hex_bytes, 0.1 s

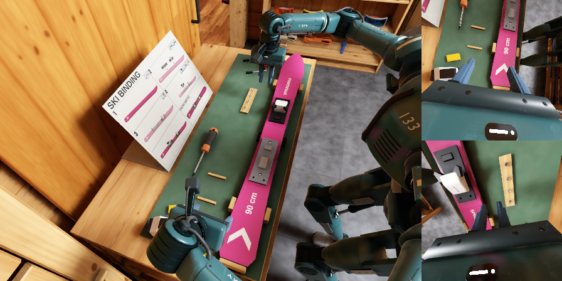R 159 626 792, 0 100 -4, -93 1 36, 22. L -38 575 248, 24 79 56, 92 0 -40, 72. Base. Camera 745, -5 77 63, 100 7 0

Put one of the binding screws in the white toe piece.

7788D785D7EE7D5801CDB800800800800800800585800800800
